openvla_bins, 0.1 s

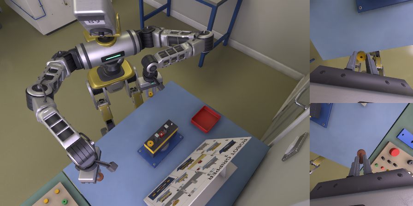R -215 262 760, 0 58 81, -1 81 -58, 11. L -22 -47 1049, 0 59 81, -92 31 -23, 26. Base. Camera 965, 0 -58 -81

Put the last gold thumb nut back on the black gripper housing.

128 128 128 128 128 128 14 134 129 114 127 104 94 32 128 128 128
